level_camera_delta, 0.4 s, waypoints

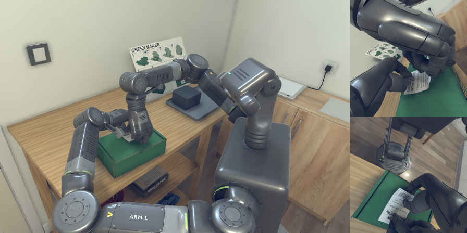R -80 567 680, -25 91 32, 57 40 -72, 6, tips 15 32 123, 24 53 124, 6 54 122, -10 42 57, -22 41 51. L -129 582 728, 19 92 34, -48 39 -79, 0, tips 15 -53 119, 22 -49 125, 6 -47 122, -10 -43 58, -22 -42 52. Base. Camera 1531, 5 56 82, 100 -9 0

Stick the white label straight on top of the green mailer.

R500500500500500500510t500500501i500508501m500513505r500498508l501498505 L501511498498500500500t503481489i497516493m498512495r500499498l500500499 B500500500
